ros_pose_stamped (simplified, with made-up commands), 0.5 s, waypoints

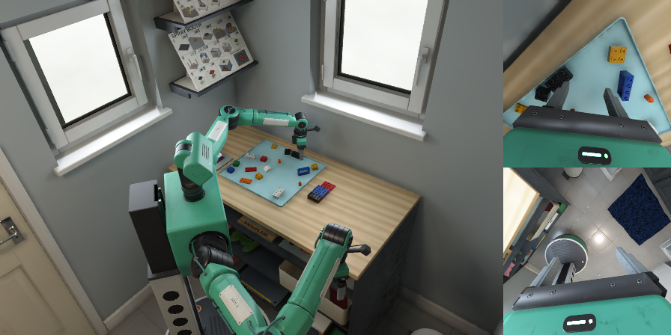R 447 -365 272, 0 0 -100, 0 -100 0, 110. L 625 577 72, -1 -1 -100, -18 -98 1, 68. Base. Camera 123 -1094 1374, 11 78 -62, 98 -20 -8
right_pose: {position: {x: 0.4471, y: -0.3655, z: 0.2719}, orientation: {x: -1.000, y: 0.000, z: 0.001, w: 0.000}}
right_gripper: {position: 0.1100}
left_pose: {position: {x: 0.6252, y: 0.5774, z: 0.0721}, orientation: {x: 0.996, y: -0.088, z: -0.004, w: 0.004}}
left_gripper: {position: 0.0683}
base: {forward: 0.0000, left: 0.0000, turn_left: 0.000}

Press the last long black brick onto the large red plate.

right_pose: {position: {x: 0.4469, y: -0.3655, z: 0.2718}, orientation: {x: -1.000, y: 0.000, z: 0.001, w: 0.001}}
left_pose: {position: {x: 0.6293, y: 0.6443, z: 0.0636}, orientation: {x: 0.978, y: 0.211, z: -0.004, w: 0.001}}
